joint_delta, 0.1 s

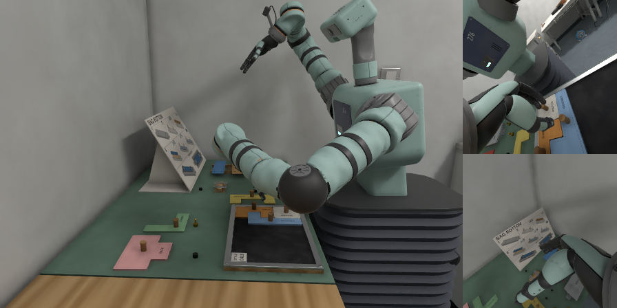R joints 152 75 -87 124 -114 115 -54, 405 -129 451, 52 50 -70, 39 -86 -33, 81, tips 13 -10 103, 18 89 104, 3 90 105. L joints 59 52 -47 111 160 -124 -44, 342 147 92, -11 -7 -99, 92 37 -12, 27, tips 13 -20 105, 20 -59 105, 6 -59 105. Torso joints 203. Base. Camera 403 1002 433, 5 -97 -25, -100 -5 0

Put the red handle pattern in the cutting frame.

R500500500500500500500500 L517461487480431551565499t500500500m500500500 B500500500
